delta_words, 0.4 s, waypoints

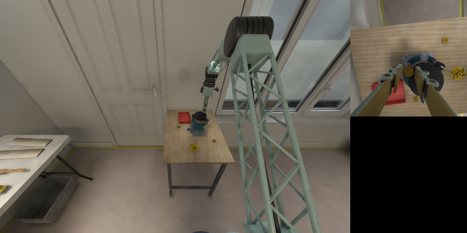R 273 613 897, 0 100 0, -25 0 -97, 37. Base. Camera 830, 0 61 79, 100 0 0

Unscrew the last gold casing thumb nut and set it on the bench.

R right 0 cw 1 close 19 B500500500
